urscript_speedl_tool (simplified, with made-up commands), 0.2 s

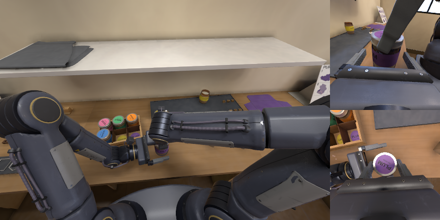R -16 476 263, -5 94 34, 99 0 14, 67. L -10 532 267, 95 14 28, 28 0 -96, 109. Base. Head -8 46. Camera 635, 0 73 69, 100 0 0

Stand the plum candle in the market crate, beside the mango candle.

right: speedl(in_tool([0.056, 0.018, -0.137, 0.10, -0.01, -0.31]), a=5)
right: rq_move(122)
left: speedl(in_tool([0.000, 0.000, 0.000, 0.00, 0.00, 0.00]), a=5)
left: rq_move(0)
set_base([0.000, 0.000, 0.00])
set_head([0.00, 0.00])
